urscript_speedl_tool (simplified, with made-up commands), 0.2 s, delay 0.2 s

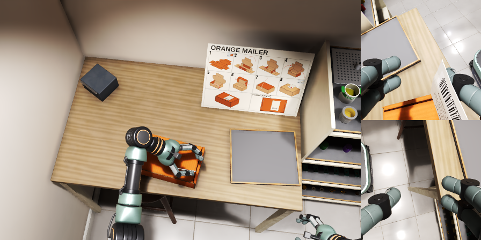R 388 1188 153, -32 88 35, 26 -28 93, 44, tips 0 -31 146, 12 30 146, -12 30 147. L 45 1186 378, 78 59 -21, -45 30 -84, 43, tips 0 31 145, 12 -30 146, -12 -30 146. Base. Camera 1398, 0 91 42, 100 0 0

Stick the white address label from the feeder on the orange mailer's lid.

right: speedl(in_tool([0.000, 0.000, 0.000, 0.00, 0.00, 0.00]), a=5)
right: rq_move(166)
right: set_thumb([0.000, 0.000, 0.000])
right: set_index([0.000, 0.000, 0.000])
right: set_middle([0.000, 0.000, 0.000])
left: speedl(in_tool([0.000, 0.000, 0.000, 0.00, 0.00, 0.00]), a=5)
left: rq_move(165)
left: set_thumb([0.000, 0.000, 0.000])
left: set_index([0.000, 0.000, 0.000])
left: set_middle([0.000, 0.000, 0.000])
set_base([0.000, 0.000, 0.00])
